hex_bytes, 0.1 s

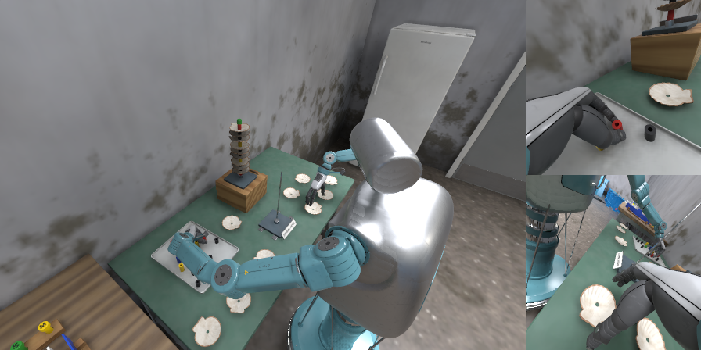R 314 861 920, 7 99 -10, -75 -1 -66, 96, tips 15 -12 123, 24 105 124, 6 106 125. L -236 905 679, 42 87 26, 52 0 -85, 5, tips 15 -32 125, 16 -60 125, 6 -44 67. Base. Camera 930, 2 61 79, 100 -4 0

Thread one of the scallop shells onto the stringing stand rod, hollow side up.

8008008008008008000008008008008008008008008008008718097A3800800800FFF800800800800800800800800800800800800
